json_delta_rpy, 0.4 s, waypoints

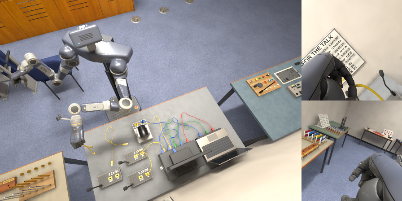R 412 -472 475, 47 -2 -88, 61 -72 34, 18, tips 15 24 124, 15 70 126, 6 44 74, -10 40 66, -21 39 59. L 659 181 496, 34 17 -92, -85 -36 -38, 0, tips 18 -38 107, 19 -51 108, 7 -45 63, -10 -43 56, -22 -41 51. Base. Camera 666 651 1477, -40 -13 -90, -31 95 0

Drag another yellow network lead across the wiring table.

{"right": {"position": {"x": 0.2, "y": -0.1, "z": -0.3}, "grip": 0.19, "thumb": {"thumb_x": -0.1, "thumb_y": 0.1, "thumb_z": 0.0}, "index": {"index_x": -0.2, "index_y": 0.2, "index_z": 0.0}, "middle": {"middle_x": -0.1, "middle_y": 0.0, "middle_z": 0.0}, "ring": {"ring_x": -0.1, "ring_y": 0.1, "ring_z": 0.0}, "little": {"little_x": 0.3, "little_y": -0.1, "little_z": 0.0}}, "left": {"position": {"x": 61.0, "y": 1.9, "z": -112.7}, "rotation": {"roll": -1.9, "pitch": 4.7, "yaw": 10.5}, "thumb": {"thumb_x": 0.9, "thumb_y": -10.0, "thumb_z": -5.9}, "index": {"index_x": 1.9, "index_y": 8.7, "index_z": -6.0}, "middle": {"middle_x": 0.0, "middle_y": -0.2, "middle_z": 0.6}, "ring": {"ring_x": -0.1, "ring_y": -0.2, "ring_z": -0.3}, "little": {"little_x": 0.3, "little_y": 0.0, "little_z": 0.1}}, "base": {"forward": 0.1, "left": 0.2, "turn_left": 0.0}}
